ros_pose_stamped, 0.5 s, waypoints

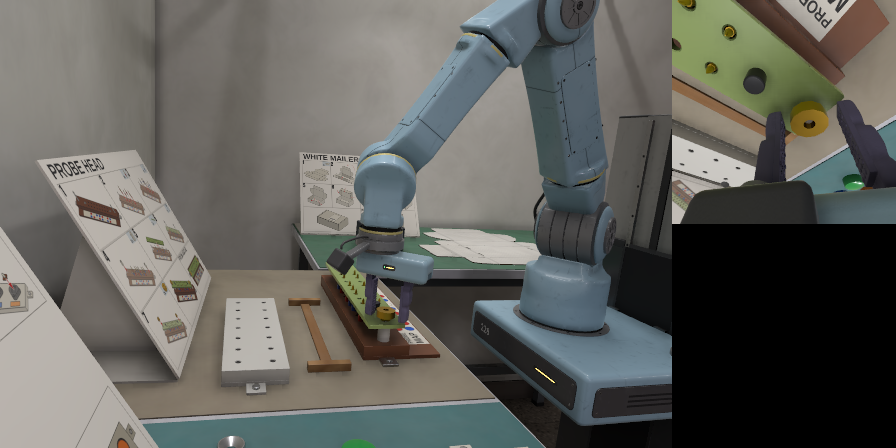R 468 97 70, 0 0 -100, -77 63 0, 40. Base. Camera 680 713 306, -22 -96 -17, -97 22 7
pose: {position: {x: 0.4685, y: 0.0966, z: 0.0701}, orientation: {x: 0.428, y: -0.904, z: 0.001, w: 0.001}}
gripper: {position: 0.0403}
base: {forward: 0.0000, left: 0.0000, turn_left: 0.000}

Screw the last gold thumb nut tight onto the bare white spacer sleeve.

pose: {position: {x: 0.4712, y: 0.1172, z: 0.0695}, orientation: {x: 0.845, y: -0.535, z: -0.001, w: 0.001}}
base: {forward: 0.0000, left: 0.0001, turn_left: 0.000}
